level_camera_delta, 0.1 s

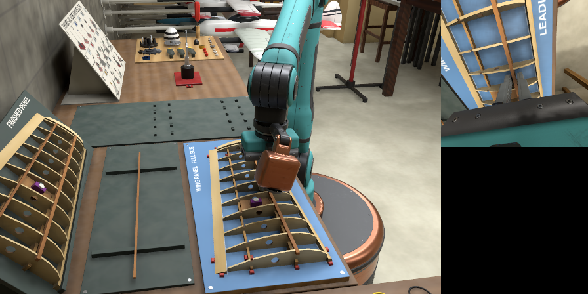R 102 507 745, 0 100 -3, 99 0 15, 13. Camera 538, 0 49 87, 100 0 0

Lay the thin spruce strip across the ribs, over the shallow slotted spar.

R499493500500500500500
